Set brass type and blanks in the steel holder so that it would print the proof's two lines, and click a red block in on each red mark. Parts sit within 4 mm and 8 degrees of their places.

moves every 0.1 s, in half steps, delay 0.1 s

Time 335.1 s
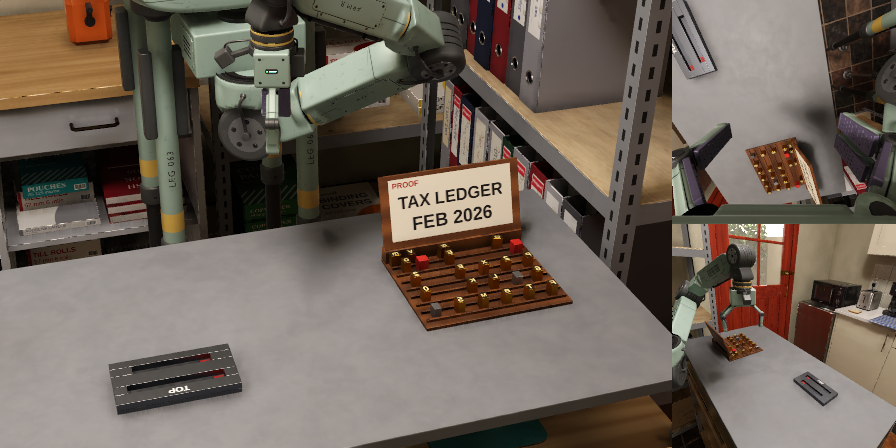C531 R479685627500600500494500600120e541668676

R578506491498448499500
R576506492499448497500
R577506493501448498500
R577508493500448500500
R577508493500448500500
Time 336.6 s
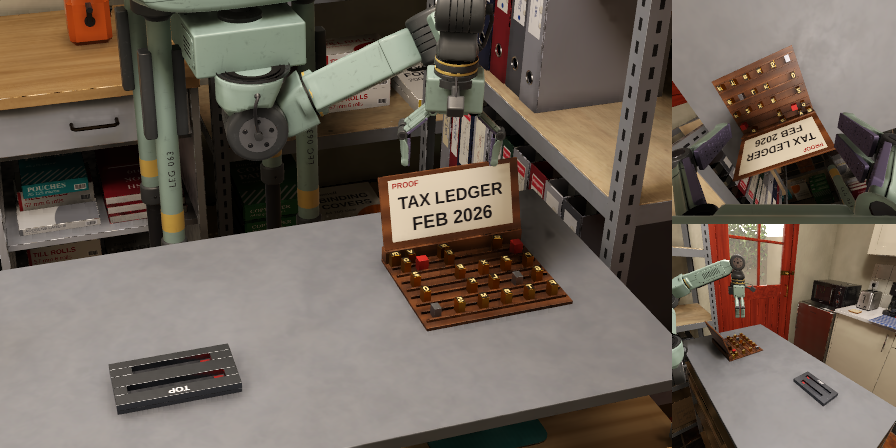C531 R546694621499600501400499503120e545672702

R546540496499476497500
R518542496499488497500
R504534497
R500522500
R498512499
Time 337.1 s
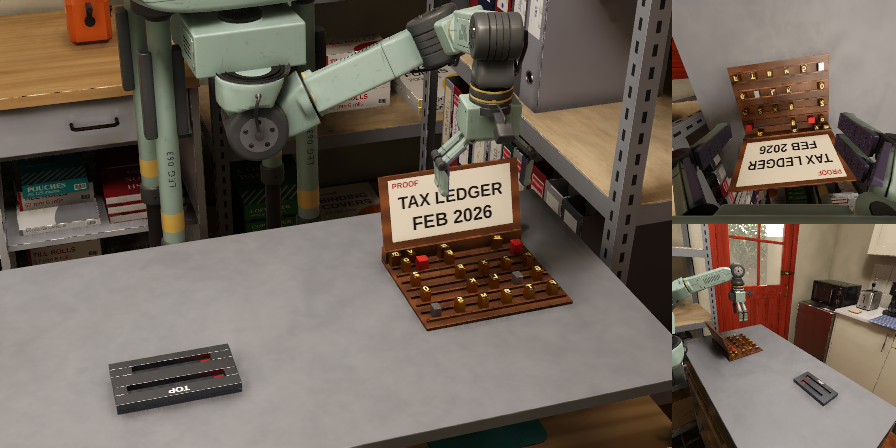C531 R558704620500600500402500483120e546674703

R498504499500500500500
hold
hold
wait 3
R513502498500488500500
R526508494500474500500
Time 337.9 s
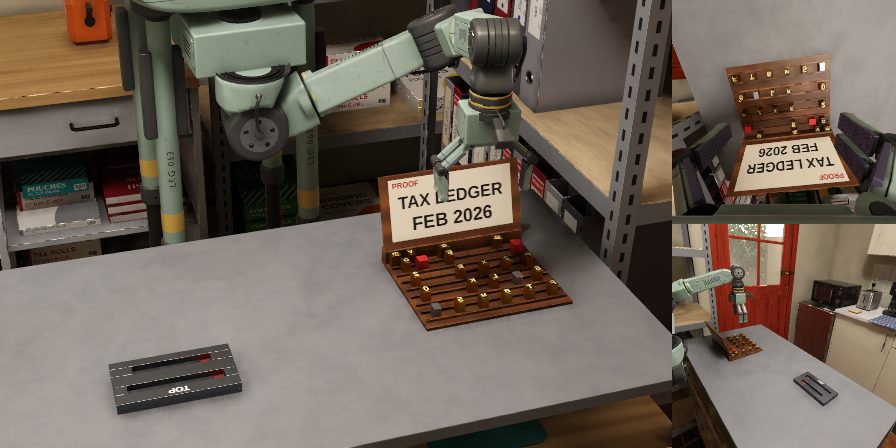C531 R557705620500600500402500483120e546675704

R537516491500458500500
R544522488500444500500
R546526487500434500500
R544528488500430500500
R540530490499430497500
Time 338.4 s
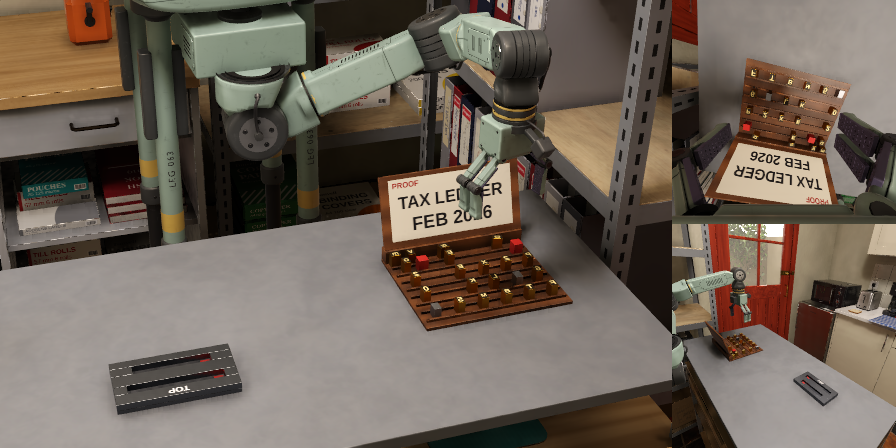C531 R566709617499600500414500449120e546674701

R540530490499428497500
R537530491498430499500
R537532491500428500460
R537536491500428500460
R535538490498430499460
